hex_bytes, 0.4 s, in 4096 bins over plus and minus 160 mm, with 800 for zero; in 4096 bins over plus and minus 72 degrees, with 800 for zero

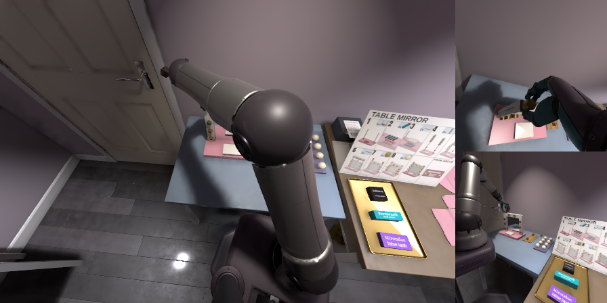R -82 482 527, 0 100 -1, 47 1 88, 22, tips 17 28 124, 25 64 126, 6 66 124, -10 41 57, -22 41 52. Base. Camera 744, 0 85 53, 100 0 0

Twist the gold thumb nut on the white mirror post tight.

7F98008028037F537BB307FB7D57F780082E80380080B800800800800800800800800800800
